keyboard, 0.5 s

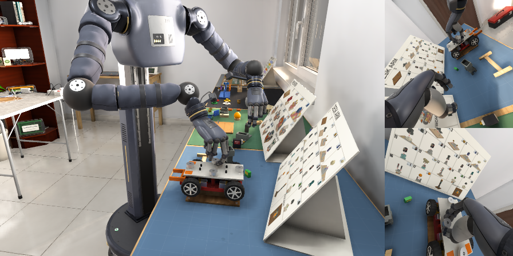R 71 362 738, 0 100 1, 72 0 -70, 17, tips 15 31 124, 24 62 125, 6 63 125, -10 43 56, -22 42 51. L 231 321 988, 0 100 0, 7 0 100, 37, tips 14 -20 125, 23 -73 125, 7 -73 125, -10 -40 66, -21 -39 59. Base. Camera 1216, 0 33 94, 100 0 0

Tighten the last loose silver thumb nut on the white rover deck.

R> d2 w1 e53 x15 thumb 1 2 0 middle 0 -1 0
